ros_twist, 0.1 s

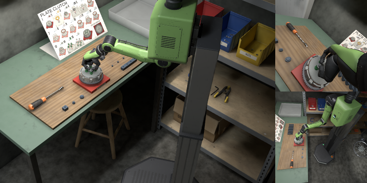R 473 -204 968, 0 0 -100, 99 -15 0, 0, tips 15 35 108, 21 55 109, 6 44 70, -10 42 62. Base. Camera -66 1304 2317, 13 -71 -69, -98 -21 4

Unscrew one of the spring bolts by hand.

twist: {linear: {x: 0.000, y: 0.000, z: 0.000}, angular: {x: 0.00, y: 0.00, z: 0.00}}
gripper: {position: 0.000}
thumb: {thumb_x: 0.000, thumb_y: 0.000, thumb_z: 0.000}
index: {index_x: 0.000, index_y: 0.000, index_z: 0.000}
middle: {middle_x: 0.000, middle_y: 0.000, middle_z: 0.000}
ring: {ring_x: 0.000, ring_y: 0.000, ring_z: 0.000}
cmd_vel: {linear: {x: 0.000, y: 0.000}, angular: {z: 0.00}}
